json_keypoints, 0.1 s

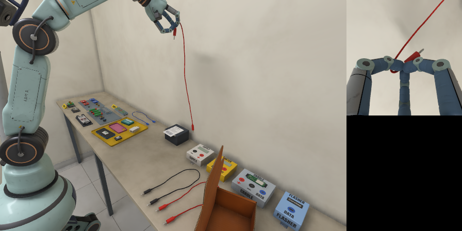R 581 -132 660, 80 -15 -58, -11 92 -39, 0, tips 0 -9 133, 5 3 130, -8 6 133. Base. Camera 17 -737 629, 61 67 -43, 74 -67 1
{"arm": {"points": [484.8, -113.5, 729.7, 581.7, -141.2, 663.8, 579.5, -122.5, 655.9], "thumb": [0.0, -9.1, 133.1], "index": [4.7, 3.1, 130.3], "middle": [-8.2, 5.7, 133.3]}, "base": [0.0, 0.0, 0.000]}

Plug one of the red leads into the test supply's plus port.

{"arm": {"points": [484.7, -113.7, 729.9, 581.7, -141.4, 664.1, 579.5, -122.6, 656.1], "thumb": [0.0, -3.3, 128.4], "index": [0.0, 0.1, 127.5], "middle": [0.0, -0.4, 126.6]}, "base": [0.1, -0.2, 0.000]}
